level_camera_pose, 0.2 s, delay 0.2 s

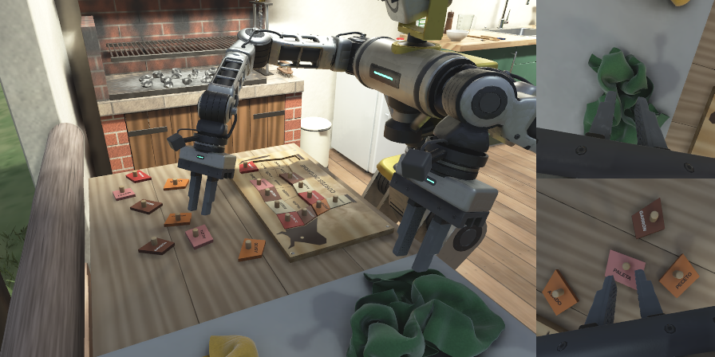R -145 428 685, -19 93 -32, -87 0 49, 25. L 188 324 400, -22 97 -11, -44 0 90, 25. Base. Camera 498, 0 47 88, 100 0 0
R464607421481593468413500549025 L547581350478597489456500590025 B500500500

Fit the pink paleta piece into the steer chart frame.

R462616419482593468413500549025
